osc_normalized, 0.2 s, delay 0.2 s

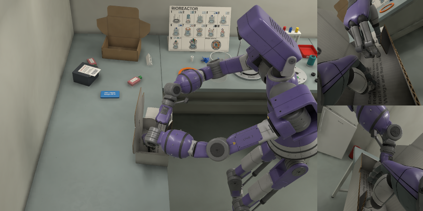R 508 -79 865, 7 19 -98, 41 89 20, 48, tips 15 16 124, 24 79 125, 6 79 125, -10 40 66. L 569 -6 816, -2 6 -100, -24 97 6, 0, tips 15 -42 123, 24 -47 124, 5 -46 123, -10 -43 56. Base. Camera 624 1122 2137, -5 -74 -67, -100 3 4

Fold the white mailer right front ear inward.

[0.003, -0.112, 0.136, 0.063, -0.042, -0.183, -0.05, -0.007, -0.015, 0.000, 0.000, 0.006, 0.000, 0.000, 0.009, 0.000, 0.000, 0.000, 0.000, 0.000, 0.000, 0.000, 0.000, 0.000, 0.000, 1.00, 0.000, 0.000, 0.000, 0.000, 0.000, 0.000, 0.000, 0.000, 0.000, 0.000, 0.000, 0.000, 0.000, 0.000, 0.000]
